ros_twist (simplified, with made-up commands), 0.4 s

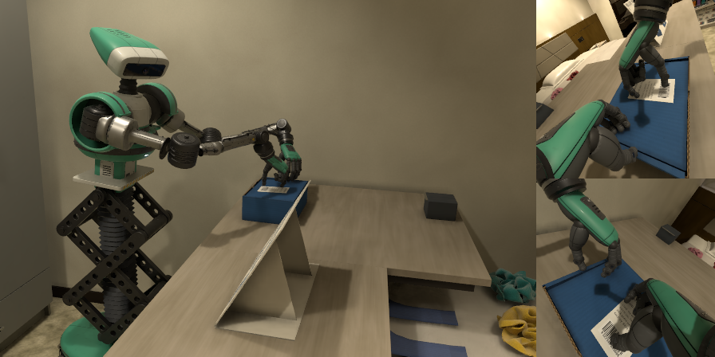R 549 174 912, -22 18 -96, 91 40 -13, 38, tips 15 9 125, 16 82 126, 6 44 74, -10 40 66, -21 39 59. L 565 294 910, -16 -13 -98, -65 76 0, 35, tips 15 -22 124, 21 -72 126, 4 -72 125, -13 -74 122, -27 -74 110. Base. Camera 909 -1706 1462, -19 94 -27, 98 21 3

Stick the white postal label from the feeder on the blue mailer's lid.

right_twist: {linear: {x: 0.008, y: -0.110, z: 0.000}, angular: {x: 0.00, y: 0.00, z: 0.00}}
right_gripper: {position: 0.044}
right_thumb: {thumb_x: 0.000, thumb_y: 0.000, thumb_z: 0.000}
right_index: {index_x: -0.002, index_y: 0.003, index_z: -0.002}
right_middle: {middle_x: 0.000, middle_y: 0.000, middle_z: 0.000}
right_ring: {ring_x: 0.000, ring_y: 0.000, ring_z: 0.000}
right_little: {little_x: 0.000, little_y: 0.000, little_z: 0.000}
left_twist: {linear: {x: 0.000, y: 0.000, z: 0.000}, angular: {x: 0.00, y: 0.00, z: 0.00}}
left_gripper: {position: 0.031}
left_thumb: {thumb_x: 0.000, thumb_y: 0.000, thumb_z: 0.000}
left_index: {index_x: 0.000, index_y: 0.000, index_z: 0.000}
left_middle: {middle_x: 0.000, middle_y: 0.000, middle_z: 0.000}
left_ring: {ring_x: 0.000, ring_y: 0.000, ring_z: 0.000}
left_little: {little_x: 0.000, little_y: 0.000, little_z: 0.000}
cmd_vel: {linear: {x: 0.000, y: 0.000}, angular: {z: 0.000}}
